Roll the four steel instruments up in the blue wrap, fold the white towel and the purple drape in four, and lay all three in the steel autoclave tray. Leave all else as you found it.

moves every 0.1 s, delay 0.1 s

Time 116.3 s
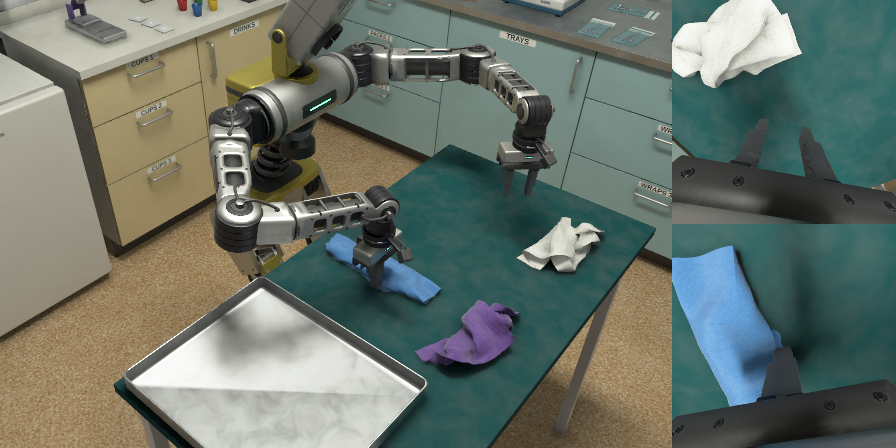C539 R524752512500600500435500424000e458689485 L607725561500600500400500492040e589677631

R496502496
R494501494
R493501493500500501500
R493502493
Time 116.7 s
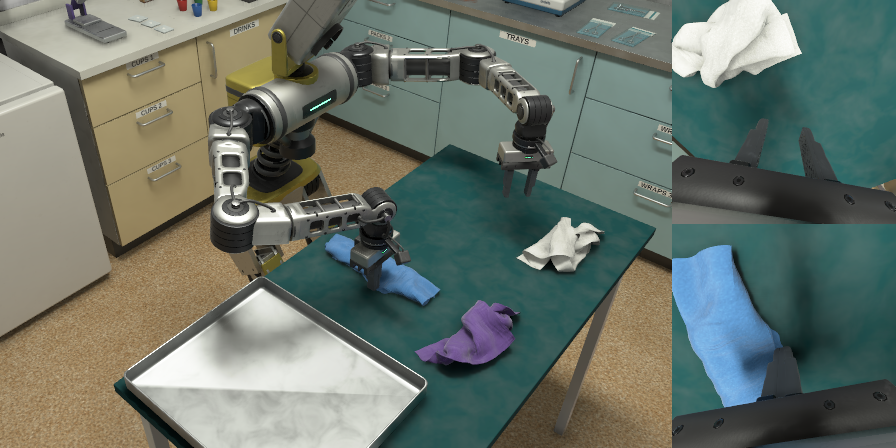C539 R522752510500600500435500424000e455689485 L607725561500600500400500492040e589677631

R494502494
R494502494
R493502493
R493502493
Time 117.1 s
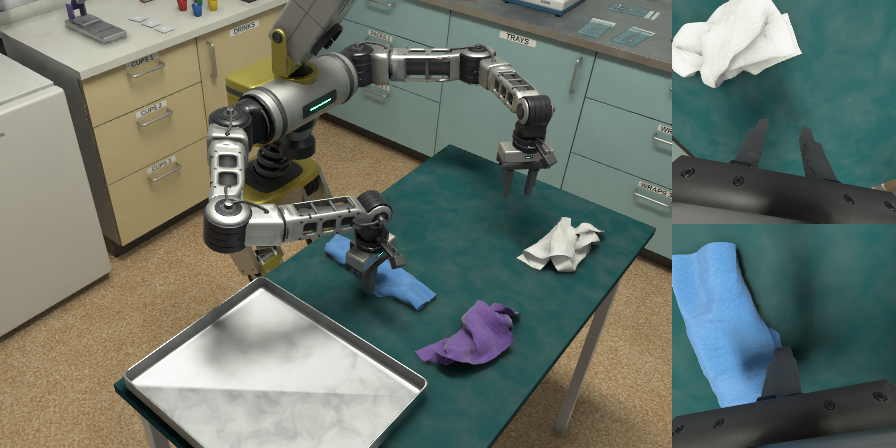C539 R520752508500600500435500424000e453689485 L607725561500600500400500492040e589677631

R494502493
R494502493
R493502494
R493502494
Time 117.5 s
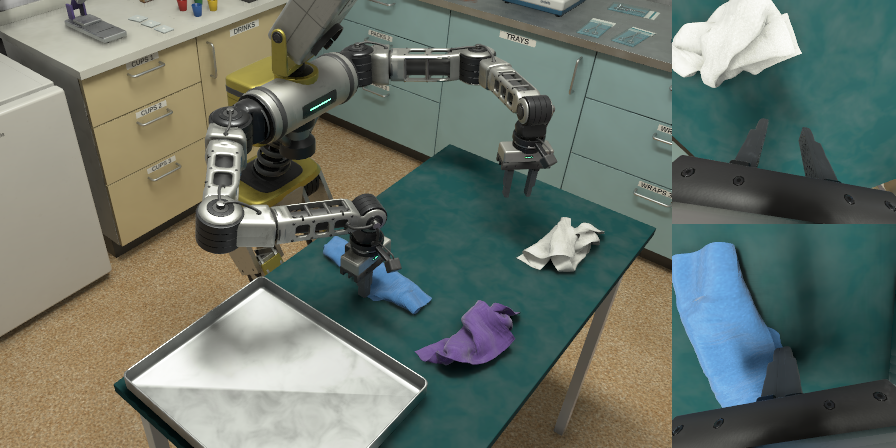C539 R517752505500600500435500424000e449689484 L607725561500600500400500492040e589677631

R493502493
R493502493
R493502493
R495502495
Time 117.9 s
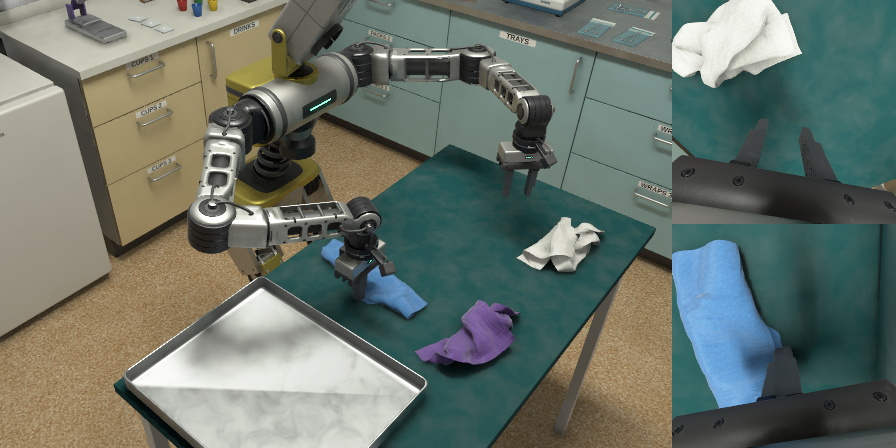C539 R514752502500600500435500424000e445689484 L607725561500600500400500492040e589677631

hold
hold
hold
hold
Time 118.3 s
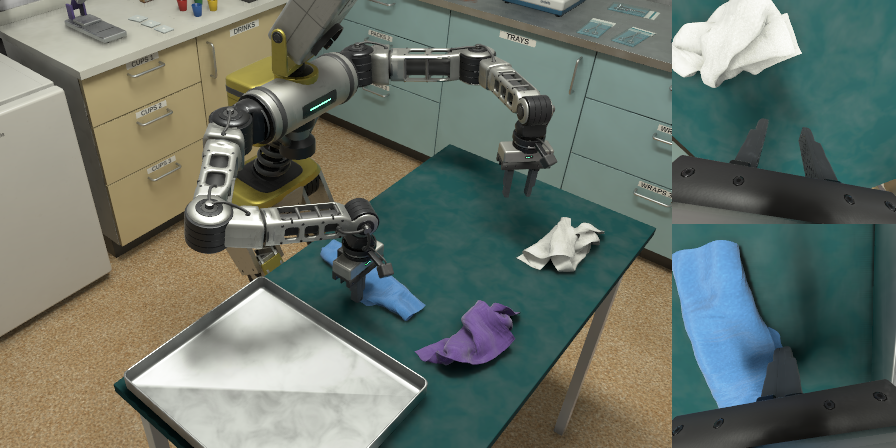C539 R514752502500600500435500424000e444689484 L607725561500600500400500492040e589677631

R499494500
R499488501
R500485504
R501485508499499500517
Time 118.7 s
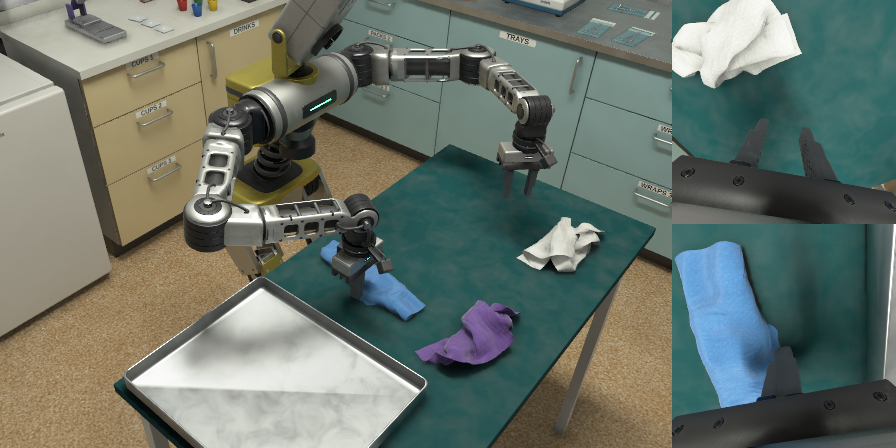C539 R513748503500600500435500424000e444687484 L607725561500600500400500492040e589677631

R502485514499496500500
R504485520500493500529
R505484525500492500500
R506484528500492500518
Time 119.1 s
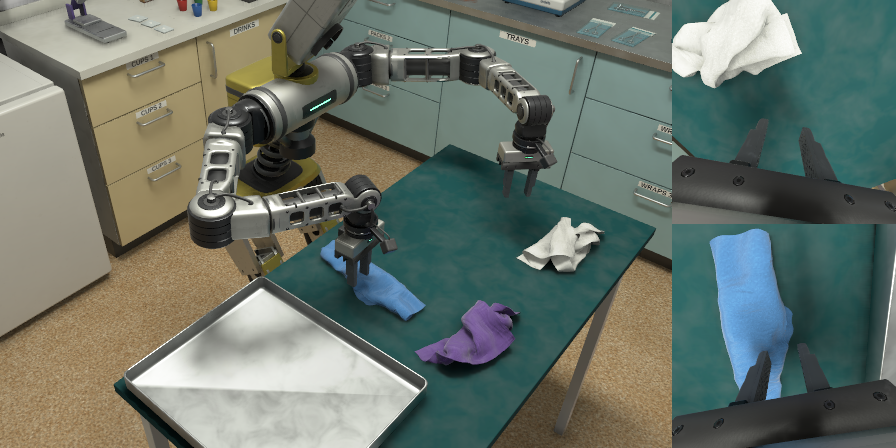C539 R515741511500600499442499419035e448685484 L607725561500600500400500492040e589677631

R506485529501491500500
R507485528501491500517
R506485528500492500500
R506486526500492500500e521491504
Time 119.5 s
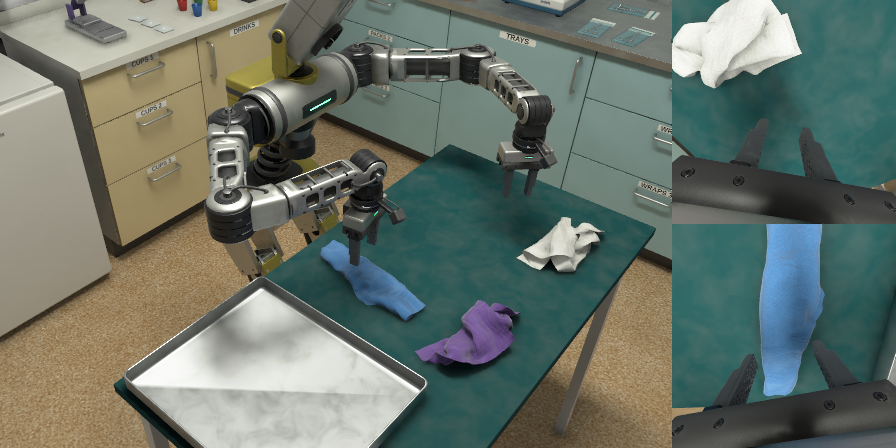C539 R518734524500600500453500412070e457683485 L607725561500600500400500492040e589677631

R504492516e513492503
R501498505
hold
hold
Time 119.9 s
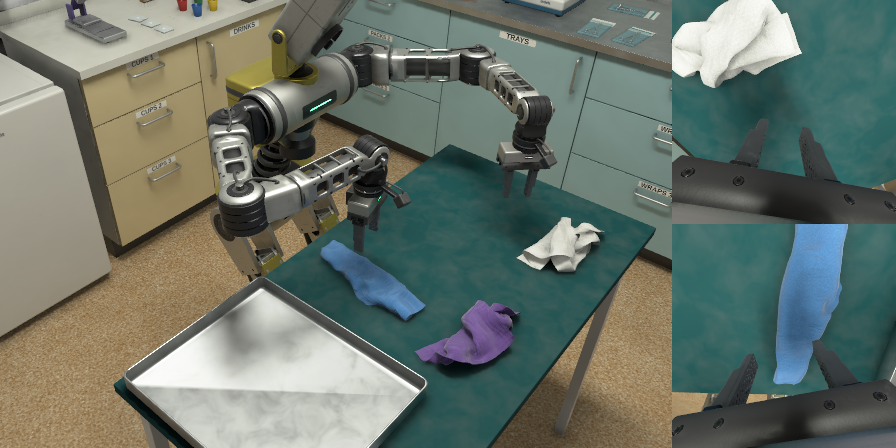C539 R519732528500600500457500410070e461680486 L607725561500600500400500492040e589677631

B500500499
B500500492
B500500480
L499500499 B500500466
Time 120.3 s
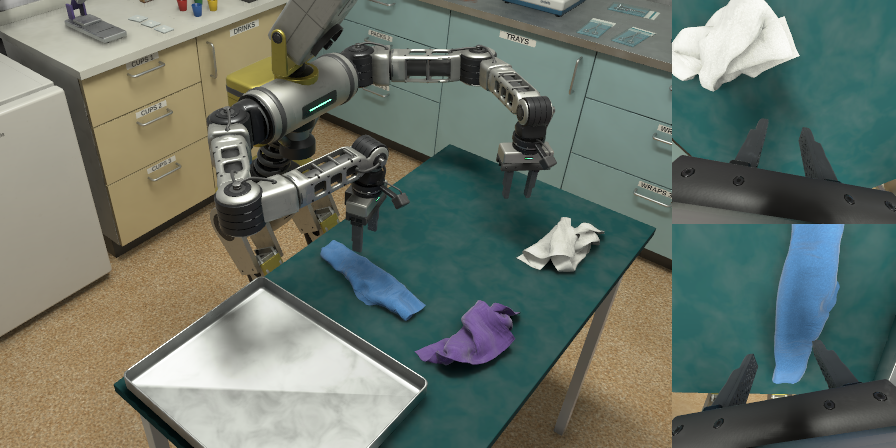C539 R517732526500600500454500411070e457680486 L606725557500600500400500495040e590677628

B500500453
B500500442
R499500500 L500500499 B500500434
B500500430
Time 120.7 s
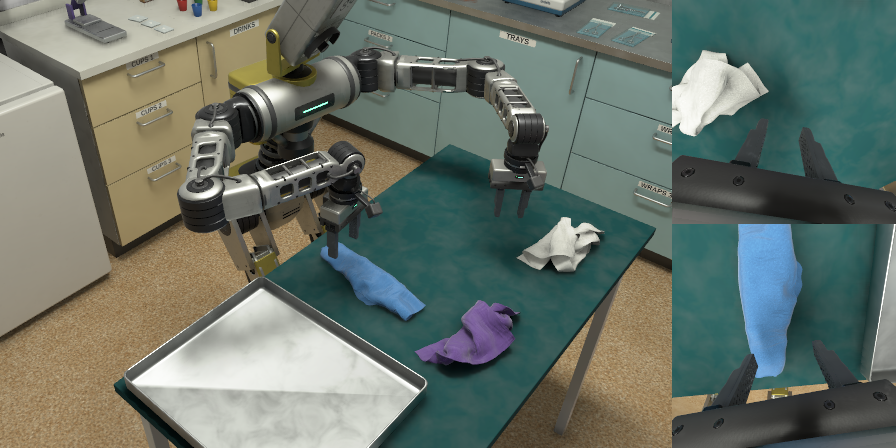C539 R502732520500600500440500420070e436680490 L595725535500600500401500512040e591677607

B500500429
B500500431
R500500500 B500500436
B500500443
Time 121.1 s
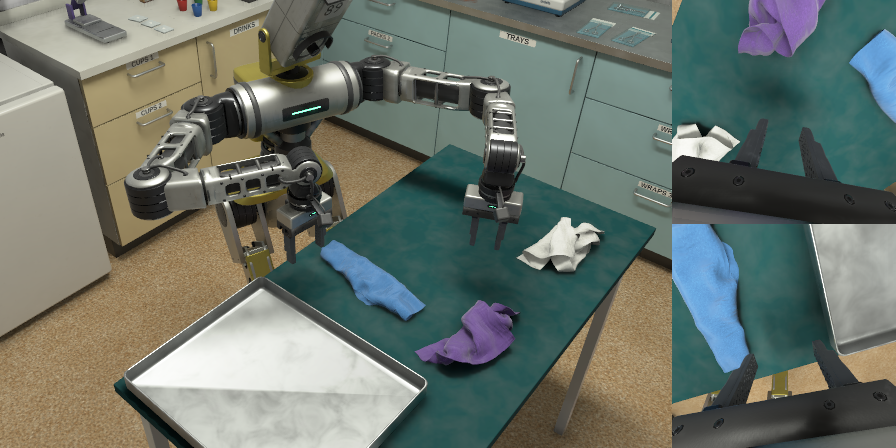C539 R482732515500600500424500435070e411680501 L576725510500600500405500533040e588677581

B500500453
B500500466
R501500500 B500500480
L501500501
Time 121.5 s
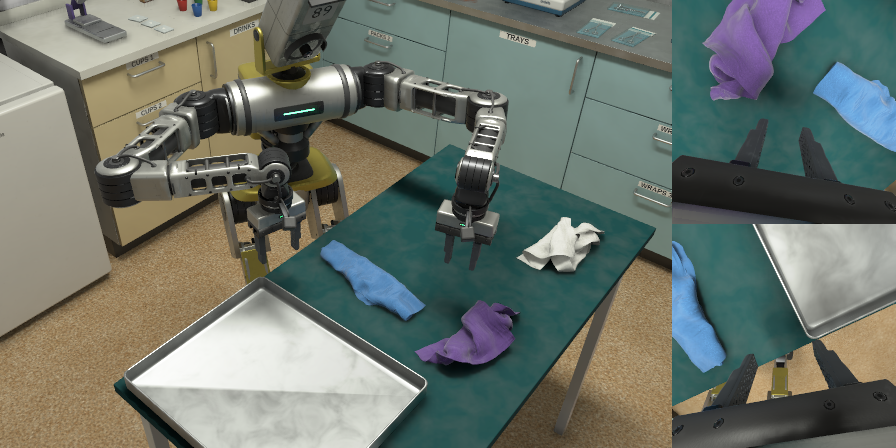C539 R471732515500600500418500443070e401680507 L564725500500600500410500543040e584677570

R501500500
L501500501
hold
hold
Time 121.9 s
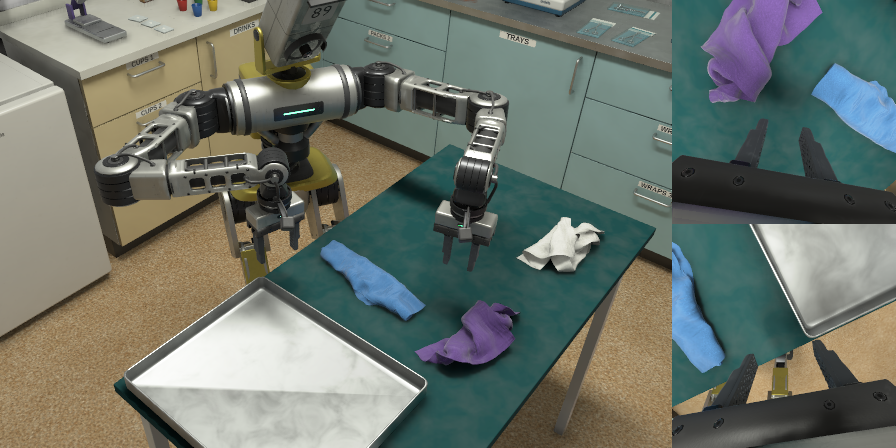C539 R471732515500600500417500444070e400680508 L564725500500600500410500543040e584677569

R506501505500499500500 L496503500500493500503
R513502510500498500497 L491506500500487500504
R515503512500498500500 L490507499500485500500
R515503511500498500500 L490507499500485500500
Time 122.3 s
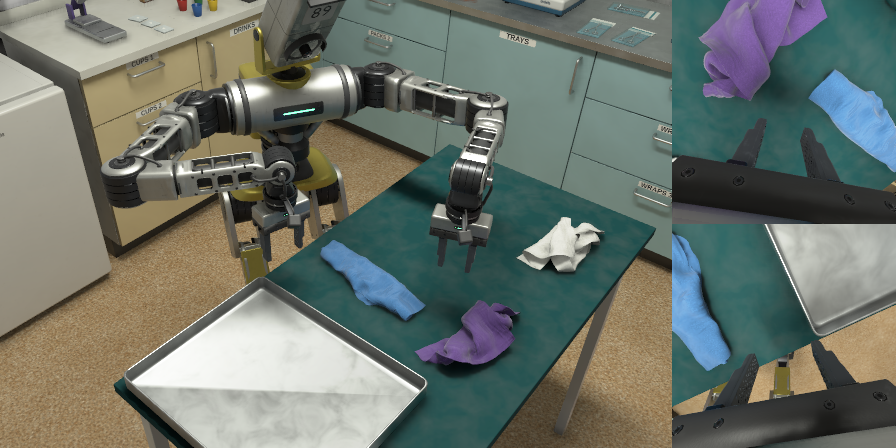C539 R476733518500600500419500442067e405681506 L561727499500600500404500528044e584678568

R515502511500497500500 L490507499500485500500
R515502512500497500500 L490507499500485500504
R515503512500498500500 L490507500500485500500
R515503511500498499497 L490507500500485500500
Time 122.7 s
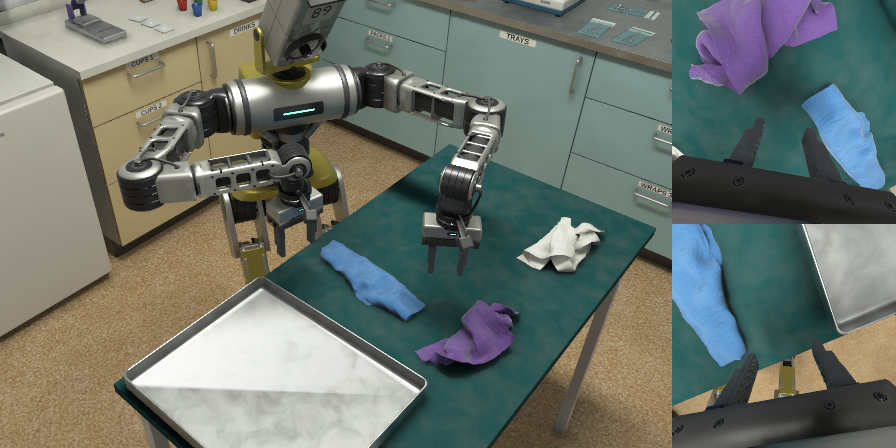C539 R483734523499600500421499439067e413681505 L557731499500600500400500505048e583680567

R514502511500498499497 L490507499500485500500
R514502511500498500500 L490507499500485500504
R515503511500497500500 L490507500500485500500e497498497
R515503511500497500500e518499500 L490507500500485500500e498499498
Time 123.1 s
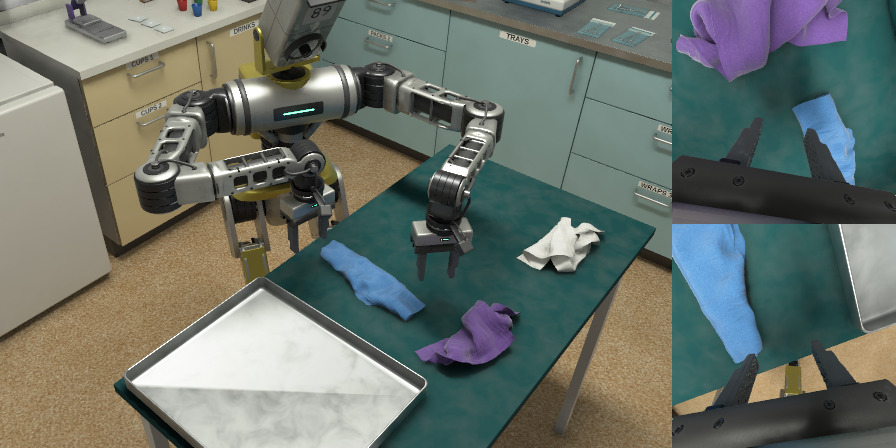C539 R489735528500600500423500436067e421682504 L552734499500600500402500482052e581680565

R514502511500498500500 L490506499500485500500
R515502511500498500500 L490507499500485500504
R514504511500498500500 L491508499500485500500
R513504510500498500500 L491508500500485500500
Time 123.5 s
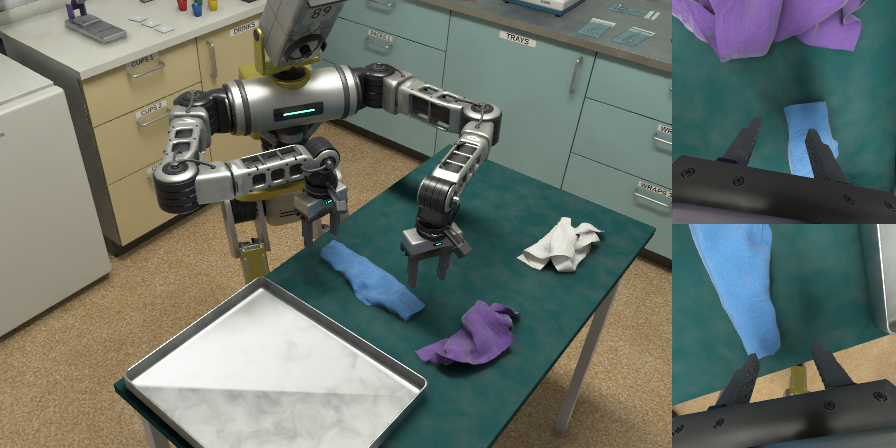C539 R496737533500600499425499433064e430682504 L548737499500600500409500459056e580682564

R511505509501498499500 L492508500500488500500
R509507508500498499497 L493508500500491500500
R507509506500498500500 L494508499500492500500
R507510505500498500500 L494508499500492500503
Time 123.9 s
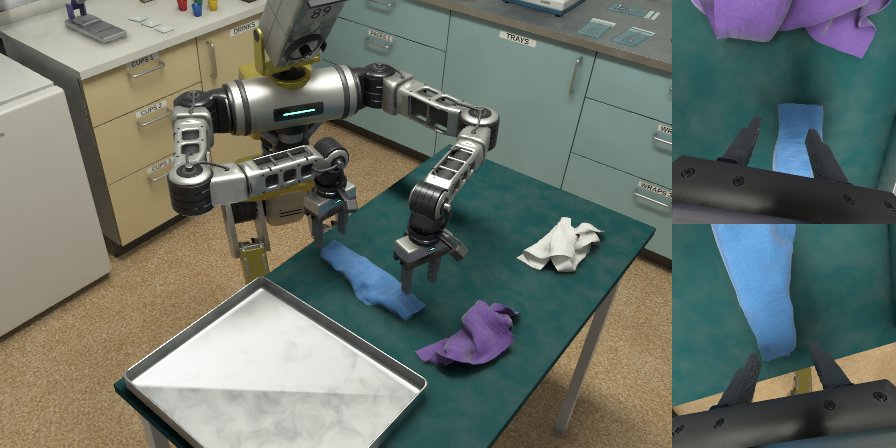C539 R500739536500600500427500431061e434683505 L545740499500600500416500446056e579683563

R507510505500498500500 L494508499500491500500
R506509506500498500500 L494508499500491500500
R506509505500498500500 L495508500500492500500
R506509505 L495508500500493500500
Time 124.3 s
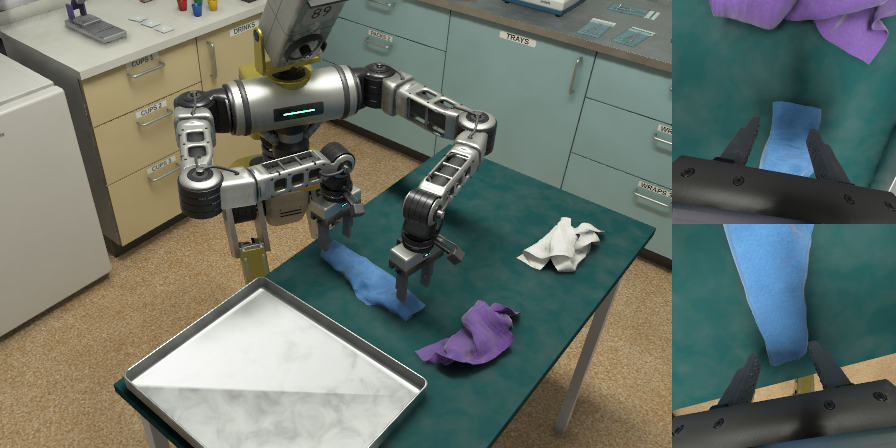C539 R503744539500600500430500429061e439686506 L542744498500600500425500434059e577686561

R504506503 L497505500500495500500
hold
hold
R498501498500499500506 L498502497500501501511
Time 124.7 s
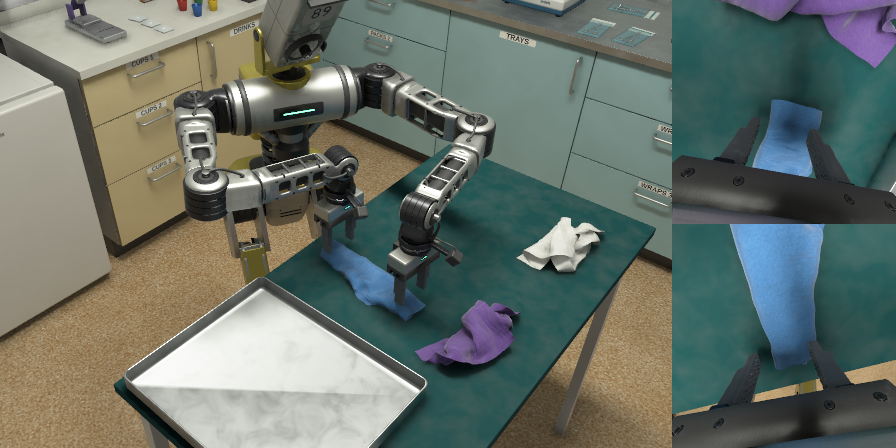C539 R504745539500600500430500429061e440687506 L541745498500600500428500431059e577686561

R496503496500499500512 L496504495500501501521
R495505496 L495504494
R495505496 L496504494
R497505497 L498505496
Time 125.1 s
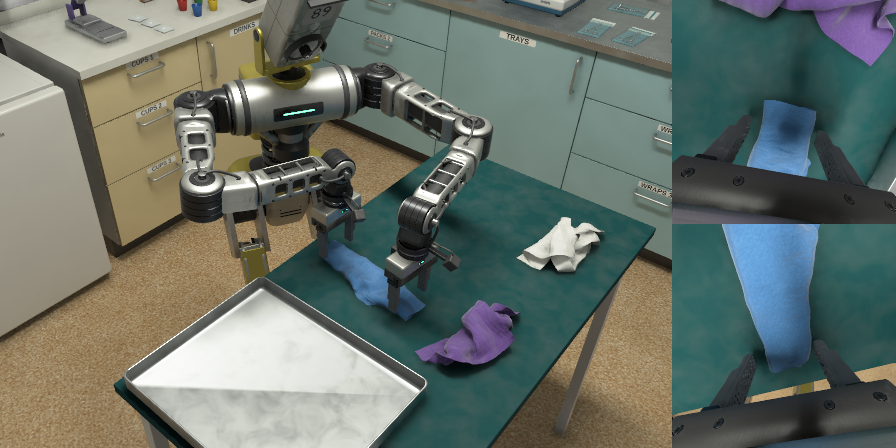C539 R502747538500600500430500428073e438688506 L540747496499600500427500431080e575687560

R499507499 L500507499
R500508500 L501508500e500499500
R500507500 L500508501
R500507500 L500507500
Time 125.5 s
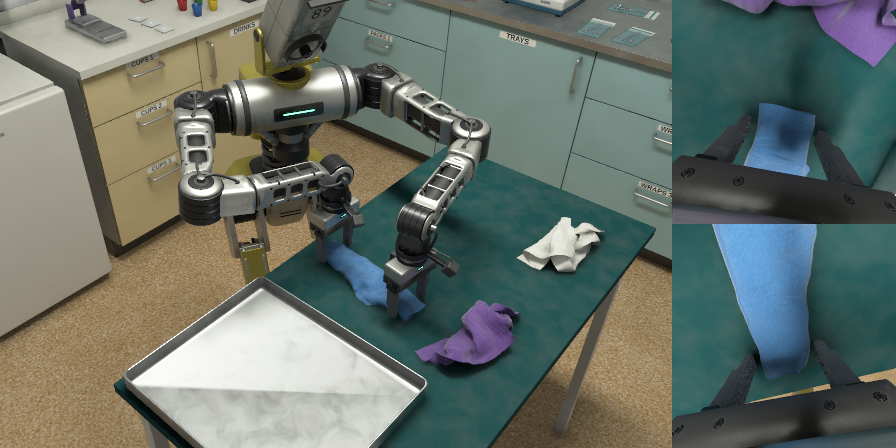C539 R502750537500600500430500428073e437690506 L539751496499600500427500431080e574688559

R500507500 L500506500
L500504500
R500501500
hold
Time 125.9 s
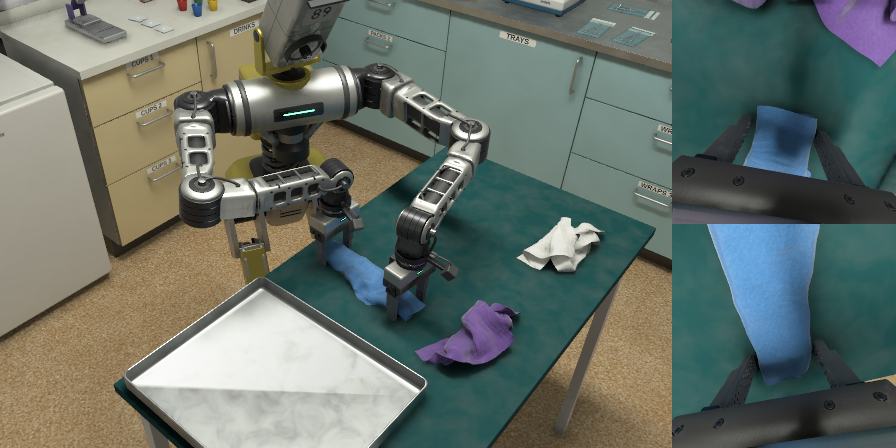C539 R502752537500600500430500428073e437691506 L539752496499600500427500431080e574689559

hold
R500500500500500500494 L500500500500500500494
hold
L500500500500500500497
hold
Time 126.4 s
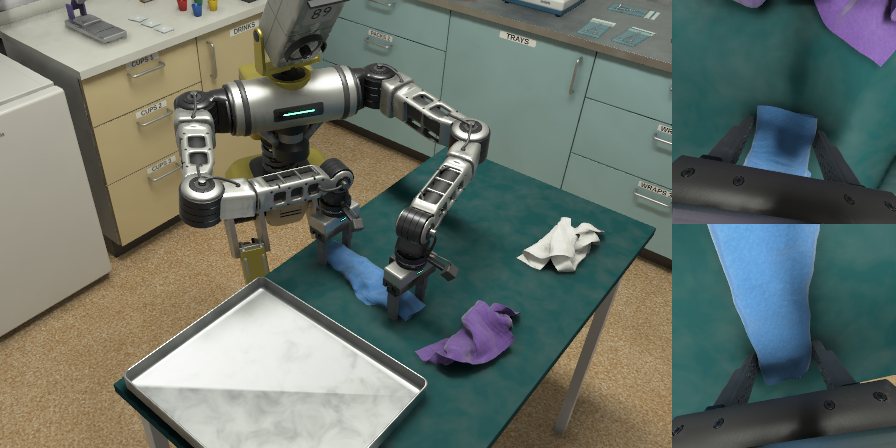C539 R502752538500600500430500428067e437691506 L539752496499600500427500431071e574689559

R500500500500500500494 L500500500500500500494
hold
R500500500500500500496 L500500500500500500497
hold
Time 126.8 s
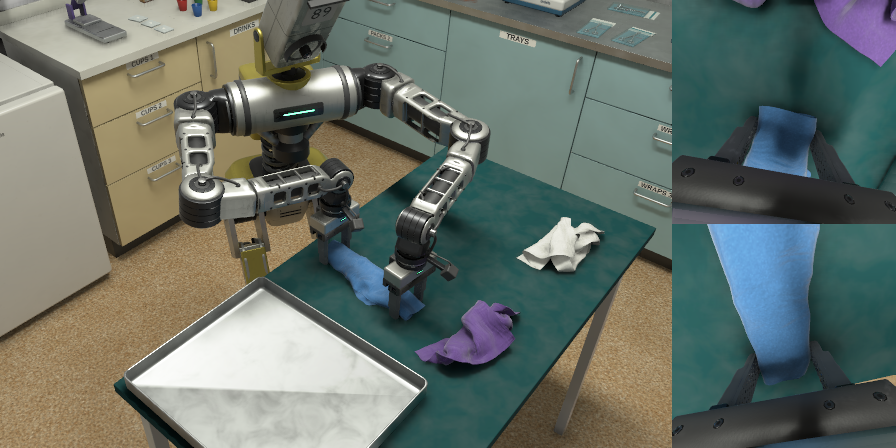C539 R502752538500600500430500428057e437691506 L539752496499600500427500431062e574689559

hold
hold
R500500500500500500494 L500500500500500500494
hold
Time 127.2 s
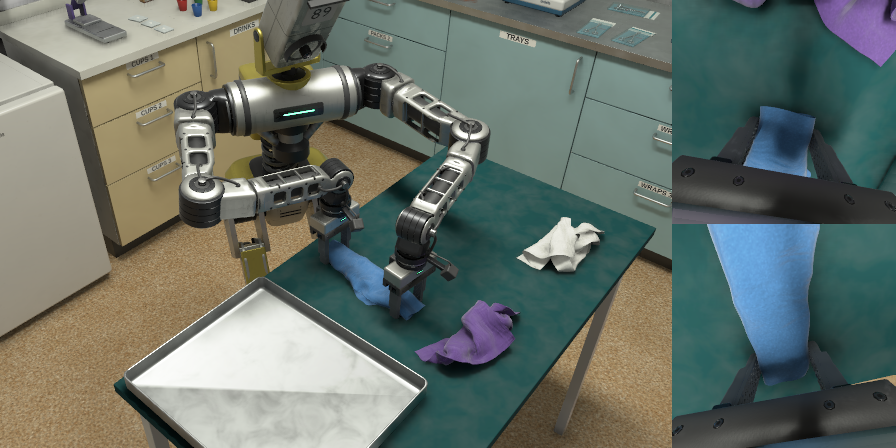C539 R502752538500600500430500428051e437691506 L539752496499600500427500431056e574689559

R500500500500500500497 L500500500500500500497
hold
hold
hold
R500500500500500500494 L500500500500500500494
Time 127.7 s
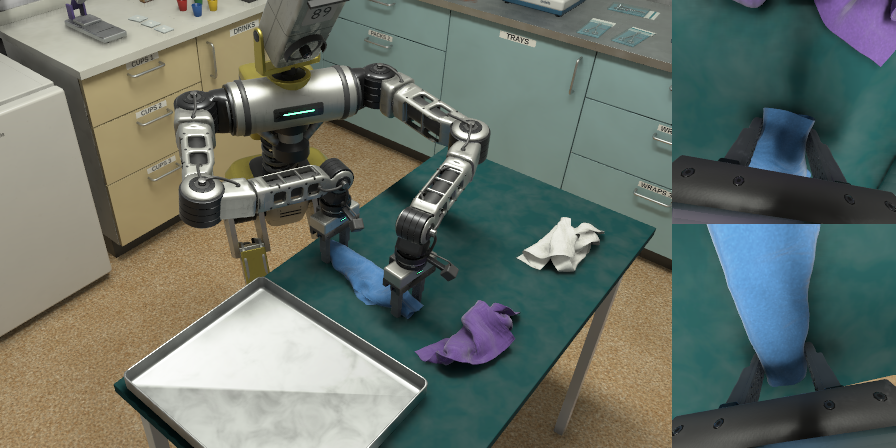C539 R502752538500600500430500428048e437691506 L539752496499600500427500431053e574689559

hold
R500500500500500500497 L500500500500500500497
hold
hold
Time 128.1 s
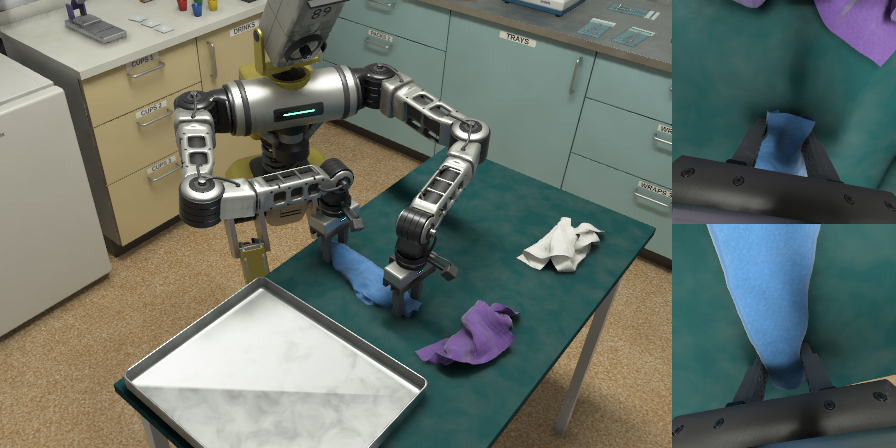C539 R502752538500600500430500428039e437691506 L539752496499600500427500431044e574689559

hold
R500500500500500500494 L500500500500500500494
hold
R500500500500500500497 L500500500500500500497
hold
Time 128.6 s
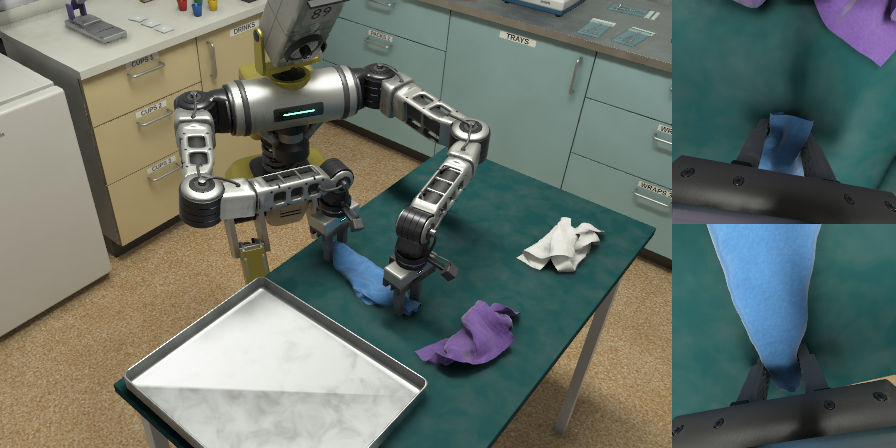C539 R502752537500600500430500428030e437691506 L539752496499600500427500431035e574689559

hold
hold
R500500500500500500494 L500500500500500500494
hold
L500500500500500500497
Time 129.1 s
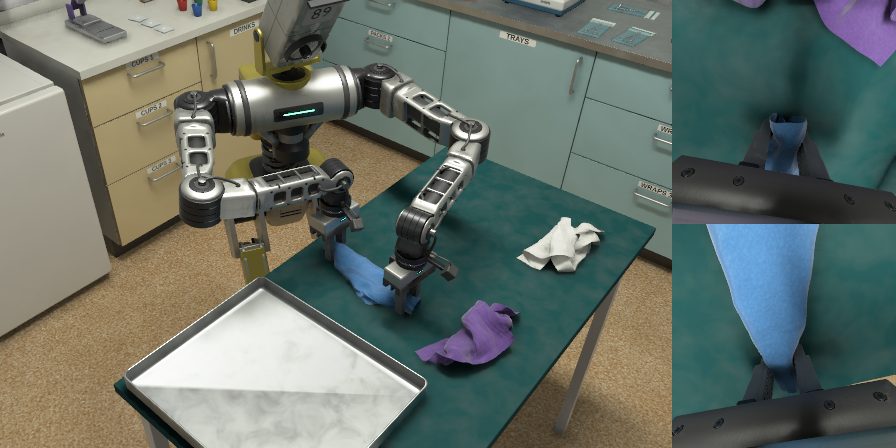C539 R502752537500600500430500428024e437691506 L539752496499600500427500431029e574689559

hold
hold
hold
hold
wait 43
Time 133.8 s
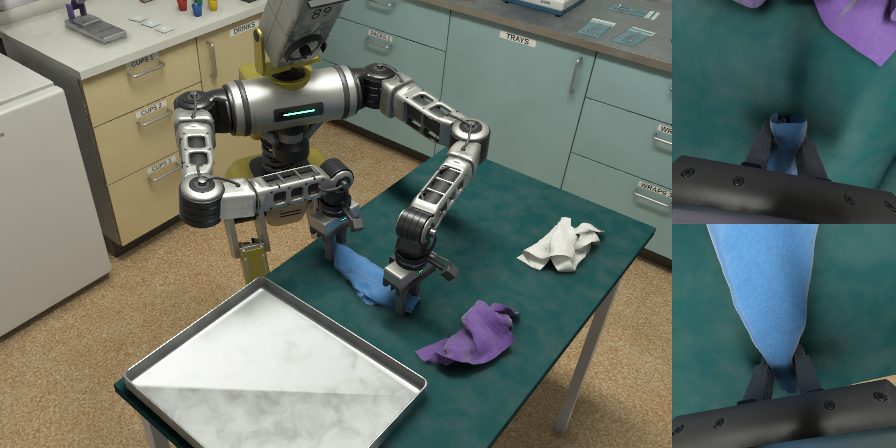C539 R502752537500600500430500428024e437691506 L539752496499600500427500431027e574689559

R500500500500500500494 L500500500500500500494
hold
L500500500500500500494
R500500500500500500497
hold
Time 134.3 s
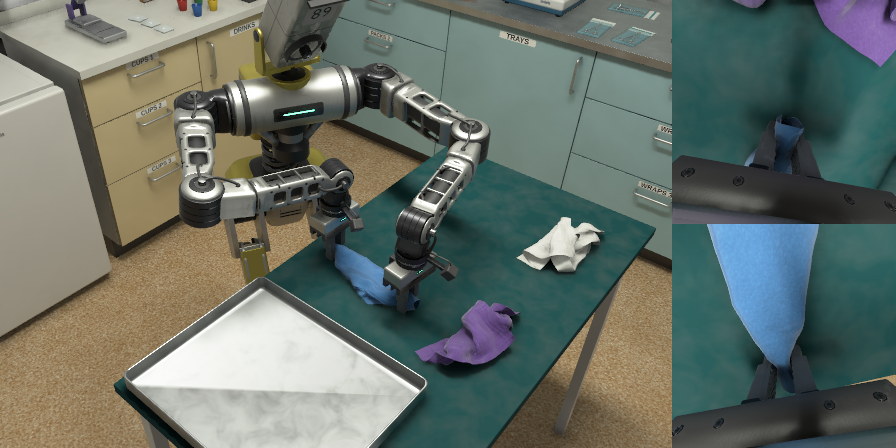C539 R502752537500600500430500428018e437691506 L539752496499600500427500431017e574689559

hold
R500500500500500500494 L500500500500500500494
hold
R500500500500500500497 L500500500500500500497
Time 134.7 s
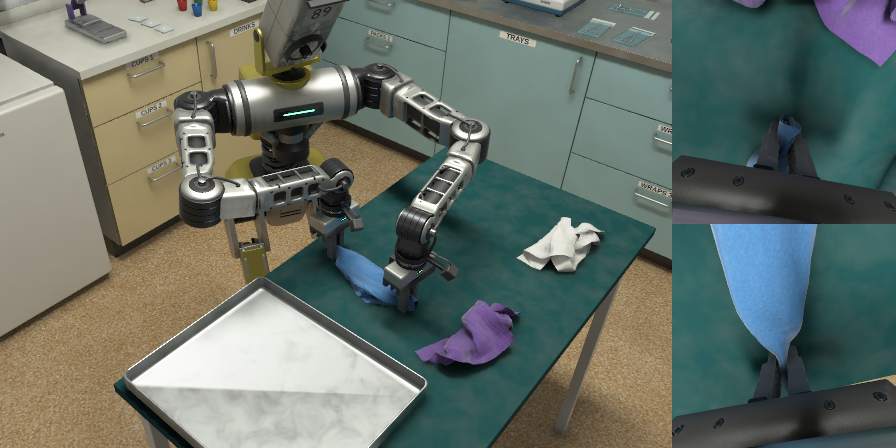C539 R502752537500600500430500428009e437691506 L539752496499600500427500431012e574689559

hold
R500501500500500500503
hold
R500500500500500500497 L500501500500500500497
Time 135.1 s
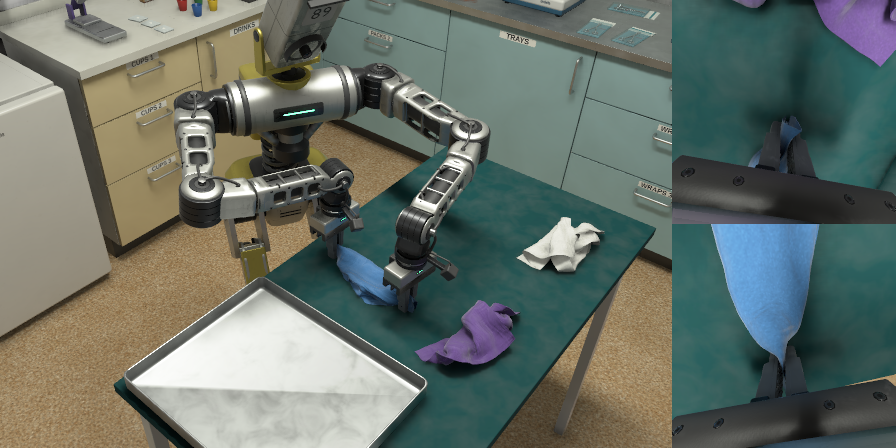C539 R502752537500600500430500428008e437691506 L539752496499600500427500431009e574689559

hold
hold
hold
L500500500500500500497
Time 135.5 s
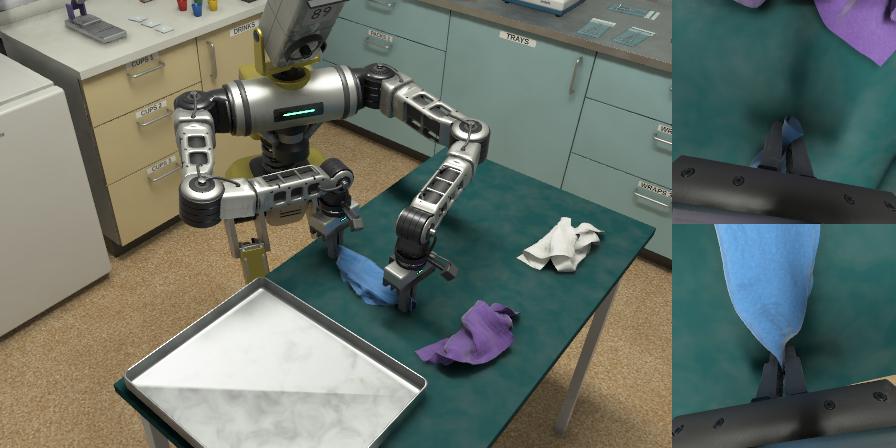C539 R502752537500600500430500428005e437691506 L539752496499600500427500431007e574689559

R500500500500500500497
R500500500500500500504
hold
hold
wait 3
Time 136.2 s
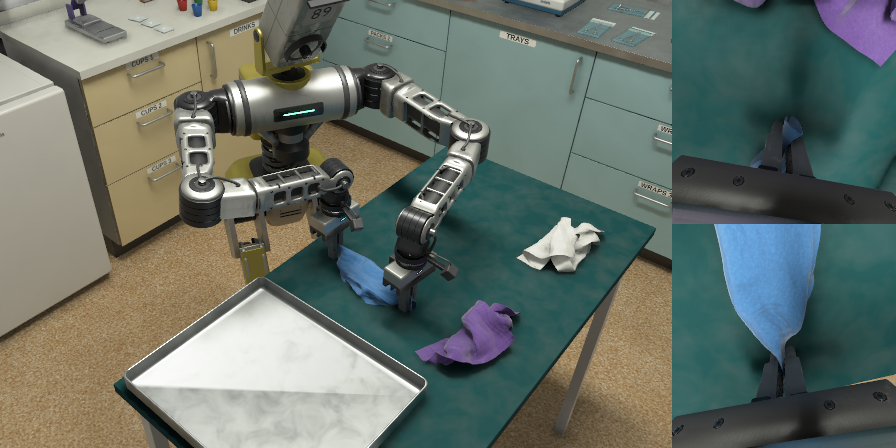C539 R502752537500600500430500428005e437691506 L539752496499600500427500431006e574689559

hold
hold
hold
R500496500 L500496500
R500492500 L500492500
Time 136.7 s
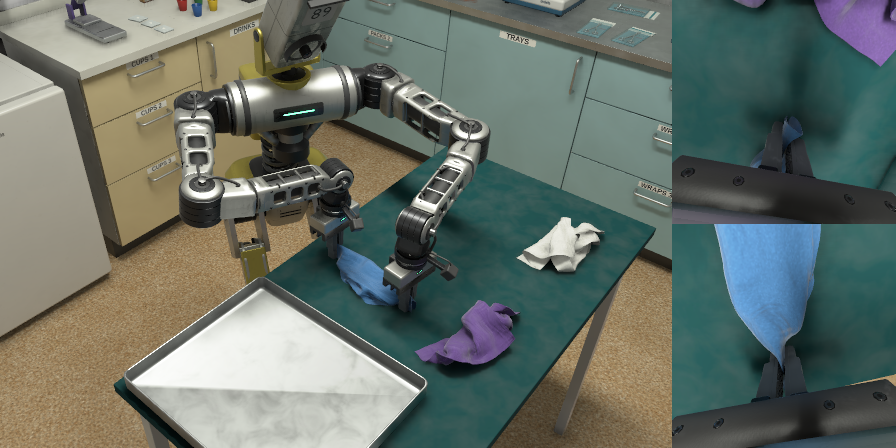C539 R502752538500600500430500428005e437691506 L539752496499600500427500431006e574689559

R500490500 L501489500
R500489500e499490499 L501489500
R500489500501500500500 L500489500499499499500
R500489500 L500489500
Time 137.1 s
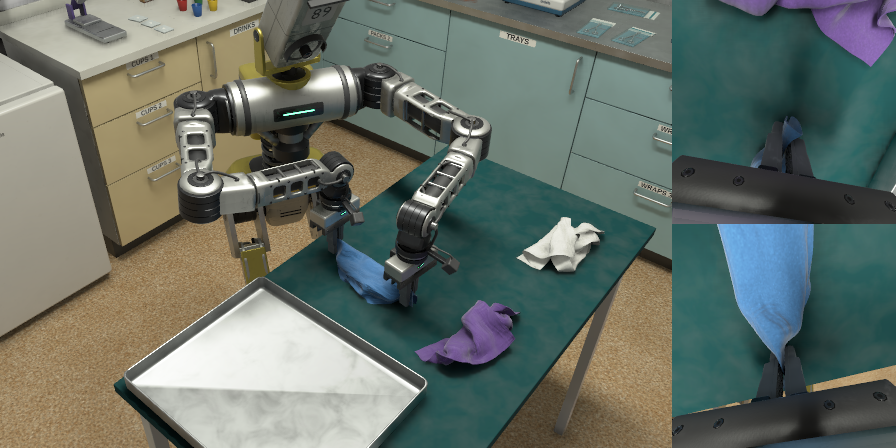C539 R502747537500600500430500428005e437687505 L540747496500600499428500431006e575686559

R500488500 L501488501500500500500
R500488500 L501487501
R500488500 L501487501
R499487500 L501488502
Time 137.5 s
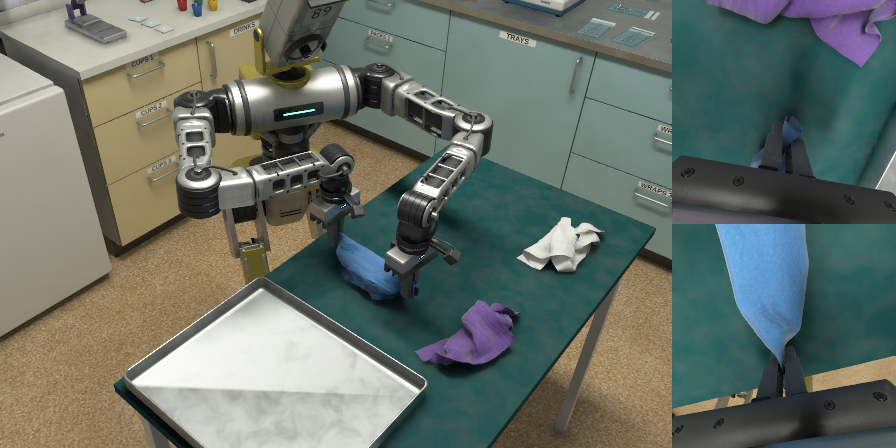C539 R502742537500600500430500428005e437685505 L540742496500600499428500431006e575684559

R499487500 L502488502
R500488500 L502487502
R500488499 L501487502
R499488499 L501488502
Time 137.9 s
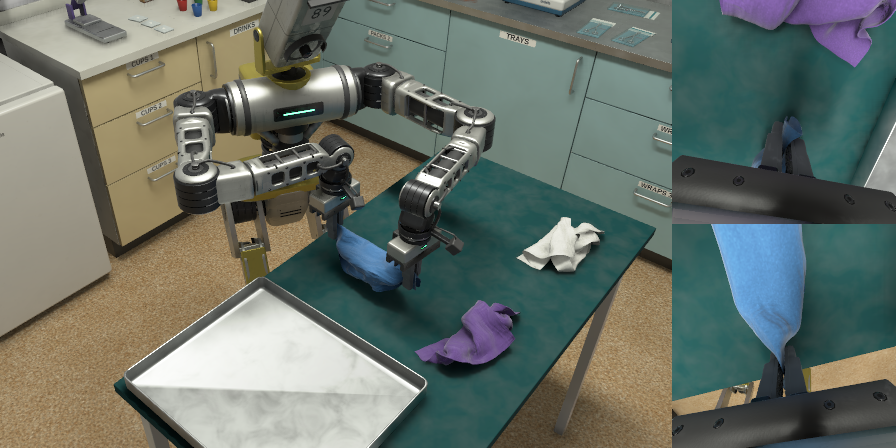C539 R502736537500600500430500428005e437682505 L541736497500600499428500431006e576681560

R499492500 L501493501
hold
hold
hold
hold
